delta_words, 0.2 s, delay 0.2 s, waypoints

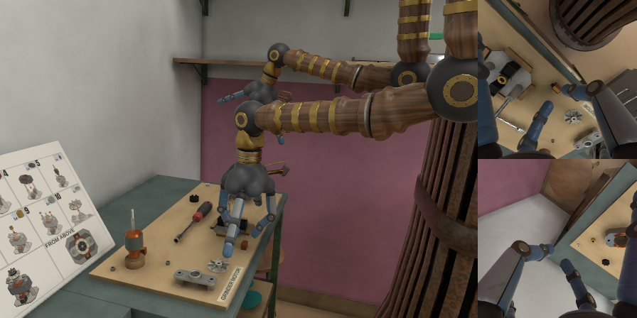R 44 226 1283, -33 91 26, -51 7 -86, 23, tips 0 -21 179, 146 0 158, 0 21 179, -146 0 157. L 32 404 779, -1 100 0, 96 0 -28, 28, tips 0 24 179, 146 0 158, 0 -24 179, -146 0 158. Base. Camera 471, 1 27 96, 100 -4 0

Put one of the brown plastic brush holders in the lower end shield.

R near 1 open 1t500500500i500500500m500501500r500500500 L left 1 down 11 tipaway 0 close 1t500500500i501500499m500500500r499500499 B500500500
